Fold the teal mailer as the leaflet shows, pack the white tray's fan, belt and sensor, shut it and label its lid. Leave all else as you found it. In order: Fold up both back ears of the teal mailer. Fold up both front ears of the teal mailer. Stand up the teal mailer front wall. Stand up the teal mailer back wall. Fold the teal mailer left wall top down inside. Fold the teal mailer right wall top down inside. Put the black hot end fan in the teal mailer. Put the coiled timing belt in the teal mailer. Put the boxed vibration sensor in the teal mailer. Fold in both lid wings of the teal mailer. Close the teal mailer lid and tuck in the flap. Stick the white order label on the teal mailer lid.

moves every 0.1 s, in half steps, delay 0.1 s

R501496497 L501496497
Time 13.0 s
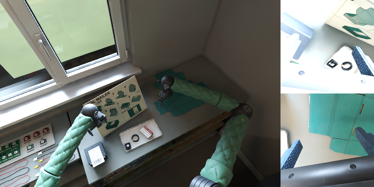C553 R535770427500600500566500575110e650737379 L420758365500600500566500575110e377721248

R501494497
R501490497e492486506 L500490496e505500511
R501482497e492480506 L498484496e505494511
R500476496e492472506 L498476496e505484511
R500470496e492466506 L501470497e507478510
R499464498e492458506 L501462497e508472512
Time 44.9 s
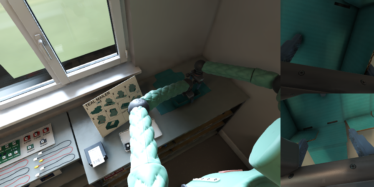C553 R599778472500600500455500589085e682680386 L587796450522597513546502411100e489696362

R462530569e394532532 L496516497493500494500
R481552535e419544516 L498520496491502495500
R494562511e441544506 L500522496489502494500
R506544495 L500524496
R504516489
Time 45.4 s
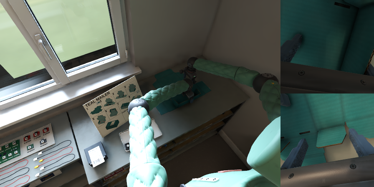C553 R591787487500600500455500589085e663686392 L587796451523597513546501411100e489696362

R505490487
R506480484
R509472481496500497500
R512470474491500495500
R514470469489500494500
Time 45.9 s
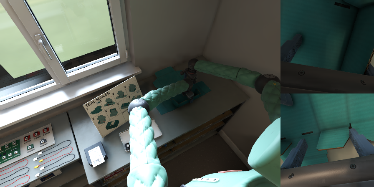C553 R592786484500600500455500589087e666685391 L587796451523597513546501411099e489696362

R516472464486500493500
R519476460483500492500
R521480459482500491500
R521486459485500492500e495494504 L498520496492500497500
R519494460488500493500 L498516496495500498500
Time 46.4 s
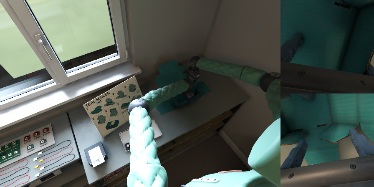C553 R596779478504600492455509589087e671681391 L587796451523597513546501411099e489696362

R519500460 L498512496495500498500
R518506458497500499500 L498508496495500498500
R517512461504500503500
R516518464509500505500
R513522467514500507500
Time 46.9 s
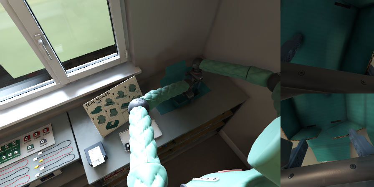C553 R600778469505599490455511588085e679679387 L587796451522597514546502411100e489696362

R511522473517500508487
R506518484
R499510494500500500479 L498506496
R494510496
R493510494
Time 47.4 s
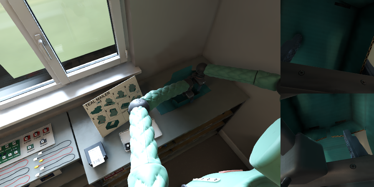C553 R602780465500600501454499589064e688680383 L587796451522597514546502411100e489696362

hold
hold
hold
L499472494
L500436491
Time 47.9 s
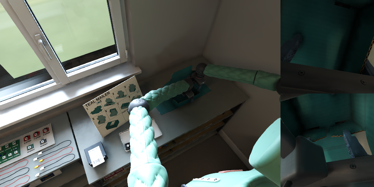C553 R602780465500600501455499589063e688680383 L587796451522597513546502411100e489696362

L493396490497494499500e475450516
L477392480496484502500e461442516
L436420464490458507500e441454506
L396468447483434510460e425476491
L371494441479420512460e419488483
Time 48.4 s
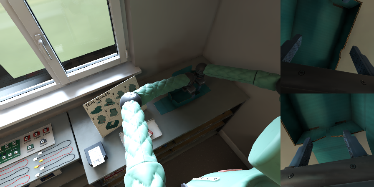C553 R602780465500600501455499589063e688680383 L582776447519597513558499419100e476684364

L368498440480416514460e424496478
L367506439480414514460e423502472
L368512440483416510460e424506470
L370530449488418508460e425518462
L374546453492422506460e428532454
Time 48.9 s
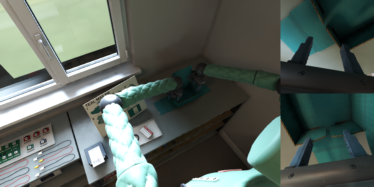C553 R602780465500600501455499589063e688680383 L549777432502600504598498478046e452681357

L382556460495428503476e435540451
L389558466498434501500e439538451
L415546474500448500500e458532462
L441532479500464500500
L472512491500482500500
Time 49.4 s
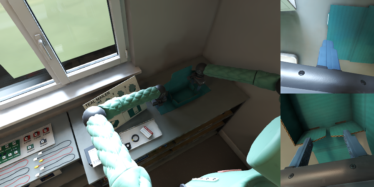C553 R602780465500600501455499589063e688680383 L521790422499600500592501539000e433687344

hold
hold
hold
hold
hold
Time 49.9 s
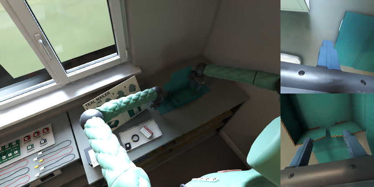C553 R602780465500600501454499589063e688680383 L517792421499600500589501546000e431689342

L497498499
L497500499
hold
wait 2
L500512500
L502526504
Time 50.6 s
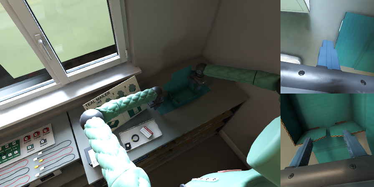C553 R602780465500600501454499589063e688680383 L517792421499600500589501546000e431689342

L504526503
L506514504
L511506506
L516500506
L512494503
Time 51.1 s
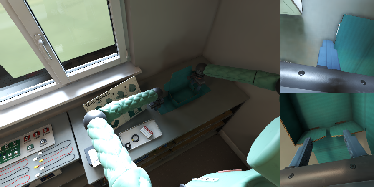C553 R602780465500600501454499589063e688680383 L519797423499600500589501546000e434692343

L504488500
L504482500504502494500
L505478502507502488500e488498493
L508474503510500480500
L508470503512500474500
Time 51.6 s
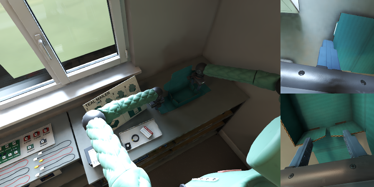C553 R601780466500600501454500589063e688680383 L520794423504600502589495545000e433691342

L511470504515500471500
L513470505516500468500
L519470507516500468500
L521472508516500468500e479522470
L527478510513500472500
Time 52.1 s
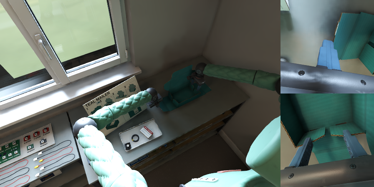C553 R601780465500600500454500589063e688680383 L523787425529595515584468543000e423694333

L528486513512500474515
L530496512509500482500
L527504511506500489535
L526504512504500494500
L525506510503500496522
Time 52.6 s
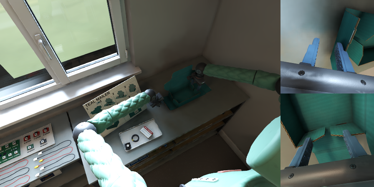C553 R601780465500600500454500589063e688680383 L530786428544587522578451540034e421699329

L524494509
L521482508500500500516
L527474510
L533478513e531496529
L539482517e539500532
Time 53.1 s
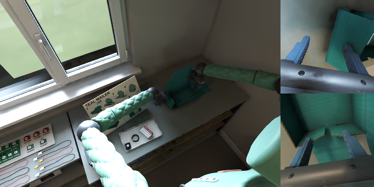C553 R601780465500600500454500589063e688680383 L536783432544587523577450540069e425700332

L542486520e545502534
L545490521e548504532
L544496519
L542500520
L539504517
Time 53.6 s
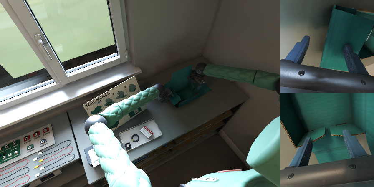C553 R601780465500600500454500589063e688680383 L547781437544587523577450540070e434699339

L538504515
L535504514
L522502509
hold
hold
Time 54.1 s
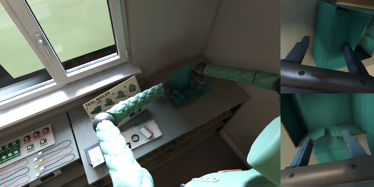C553 R601780465500600500454500589063e688680383 L555782442544587523577450539070e443701344

hold
hold
L505494506507494510492
L511492515515488522480e535476532
L512498516514486531500e551470542
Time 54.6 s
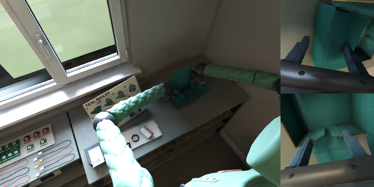C553 R601780465500600500454500589063e688680383 L556782443540588527578452540065e443700344

L505508511507490539486
L495514504501492539500
L492514502497494541495
L488518499495496542500
L491520500495498542500e582482539
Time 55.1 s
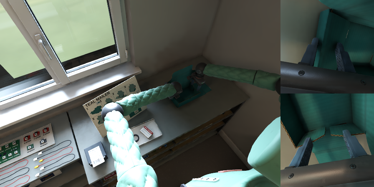C553 R601780465500600500454500589063e687680383 L556784445507595532587479545036e454693354

L491524504504498538500e576488530
L491526509517498536500
L491528509527498529500
L491524509533500522490
L487512506529500515500
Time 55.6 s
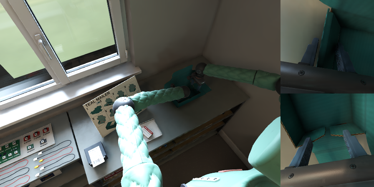C553 R601780465500600500454500589063e687680383 L554791447478588542589500546035e469690360

L486500502523500511484
L483498497e510502502
R501512493 L484498494504500505490
L484496494
L486496493
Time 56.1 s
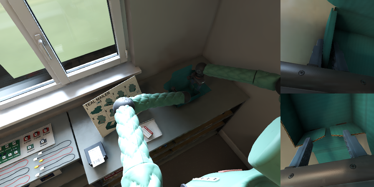C553 R601780465500600500454500589063e687680383 L552791447473579555589499545017e469690360

hold
L491498495496498502492
L492498497496498502492
L496498497498500501495
L497498499500500500495
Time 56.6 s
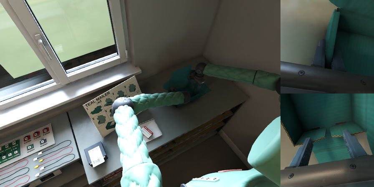C553 R601780465500600500454500589063e687680383 L551791447473580554589500546009e468690360

L497500499500500500497
L497506499
L497512499
L497518499
L497526499500500500507
L497530499
L496526497
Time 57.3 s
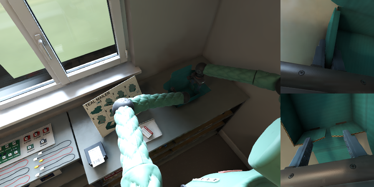C553 R601780465500600500454500589063e687680383 L551793447473580554589500545010e469691360

L496524500
L496522500
hold
hold
hold
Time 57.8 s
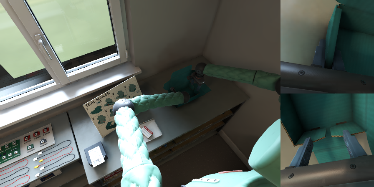C553 R601780465500600500454500589062e687680383 L551793447473581552589500545009e469692359

R511490495500512500500 L496512500505500502490e517508503
R524470500500528500460e512488497 L496504500
R545468507501556502460e519488493
R562478510503580501460e523496487 L496502500
R574498516502592499460e516510486
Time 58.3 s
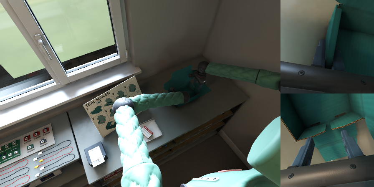C553 R606777466500600500473500596045e691678382 L551793447474581552589500545009e469690360

R575512524500594500476e503516492 L497502499
R574532536500594500500e488526499
R576544548502592499500e476534505 L497504499504500503500
R573550552502590499500e464538513
R569550547502584499500
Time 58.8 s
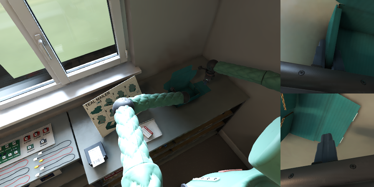C553 R626783475500600501554500584000e695681378 L551793447473581552589500546009e469690360

R555538538502568499500
R538524524502546499500
R519510511502522499500
R505502502500508500500
R497496499
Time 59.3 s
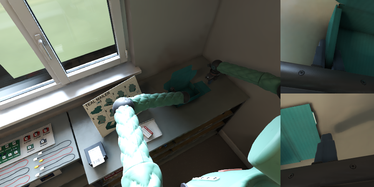C553 R639792484501600501589499546000e691686379 L551793447473581552589500545009e468690360

hold
hold
hold
R496512502
R495528504
